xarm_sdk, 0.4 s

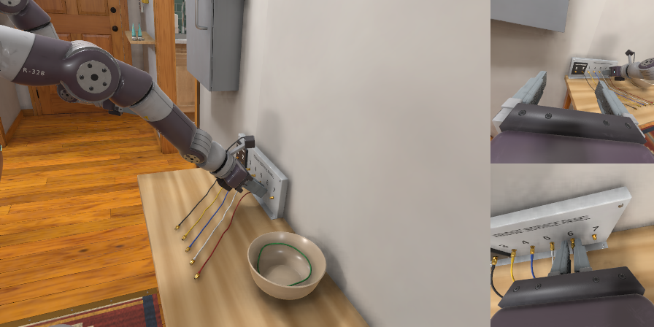R 707 -158 48, 76 -11 -64, -15 -99 -1, 13. L 520 193 186, 88 -44 -18, -44 -90 4, 94. Base. Camera 281 -774 499, 47 76 -45, 87 -49 7
right.set_servo_cartesian([707.4, -158.4, 47.7, -179.1, -50.4, -9.2])
right.set_gripper_position(115)
left.set_servo_cartesian([520.1, 192.9, 185.8, 168.4, -79.4, -14.9])
left.set_gripper_position(850)
base.move(0.0, 0.0, 0.0)

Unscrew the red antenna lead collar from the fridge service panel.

right.set_servo_cartesian([706.6, -165.6, 43.1, -179.1, -50.3, -9.0])
right.set_gripper_position(110)
left.set_servo_cartesian([520.1, 193.6, 185.5, 168.3, -79.4, -14.8])
